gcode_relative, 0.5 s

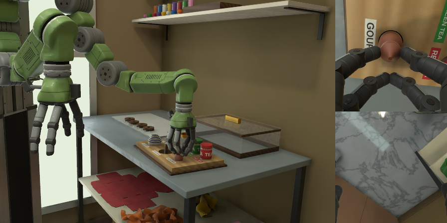R 323 -374 209, 0 0 -100, 0 100 0, 126, tips 18 -74 147, 18 74 147, -18 74 147, -18 -74 147. L 556 66 62, 0 0 -100, 72 69 0, 20, tips 19 17 146, 18 -19 146, -18 -7 146, -18 4 146. Base. Camera 706 -1048 429, -18 96 -19, 98 19 3

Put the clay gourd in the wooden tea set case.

T2 G91 G1 X-0.1 Y0.7 Z-4.3 A0.0 B0.0 C0.0 S25.7
T2 M100 (thumb) 0.0 12.3 2.8
T2 M100 (index) 0.0 -15.3 4.3
T2 M100 (middle) 0.0 -14.9 5.8
T2 M100 (ring) 0.0 15.5 6.8
